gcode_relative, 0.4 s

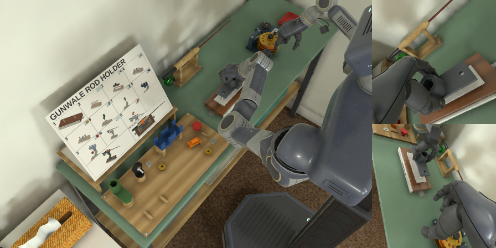R 404 -421 174, 0 0 -100, 71 70 0, 42, tips 15 8 125, 15 86 126, 6 43 75, -10 40 66, -21 39 60. L 503 -191 81, 0 1 -100, -100 0 0, 42, tips 15 -17 124, 23 -74 125, 6 -73 125, -10 -43 56, -22 -42 50. Base. Camera 22 683 1252, 35 -42 -83, -77 -64 0

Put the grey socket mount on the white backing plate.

T1 G91 G1 X-0.1 Y0.4 Z0.2 A0.0 B0.0 C0.0 S42.1
T2 G91 G1 X1.0 Y-3.9 Z-4.4 A-0.3 B-0.2 C0.1 S27.4
